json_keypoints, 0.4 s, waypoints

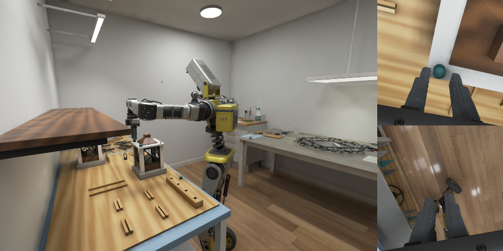R 330 -349 290, 0 0 -100, -56 -83 0, 14. L 433 335 238, 1 1 -100, -87 50 0, 27. Base. Camera -348 1115 486, 45 -88 -17, -89 -45 -1
{"right": {"points": [329.6, -349.5, 410.4, 339.3, -335.0, 290.4, 320.0, -363.4, 290.3]}, "left": {"points": [432.3, 333.9, 357.5, 412.8, 346.6, 237.4, 453.9, 323.0, 237.6]}, "base": [0.0, 0.0, 0.000]}

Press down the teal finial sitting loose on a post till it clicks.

{"right": {"points": [329.5, -349.5, 410.4, 339.1, -334.9, 290.4, 319.9, -363.3, 290.4]}, "left": {"points": [433.2, 335.0, 355.4, 425.0, 339.9, 235.4, 442.3, 329.9, 235.4]}}
